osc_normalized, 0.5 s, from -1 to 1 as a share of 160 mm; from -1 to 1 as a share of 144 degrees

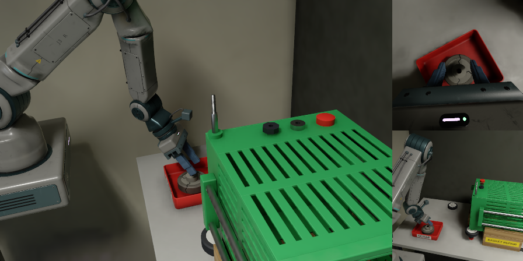R 509 -9 79, 47 -23 -85, -42 -91 0, 52. Base. Camera 307 -927 691, 20 86 -47, 96 -27 -7

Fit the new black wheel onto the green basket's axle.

[0.610, -0.190, 0.077, -0.007, -0.011, -0.017, 0.05, 0.000, 0.000, 0.000]
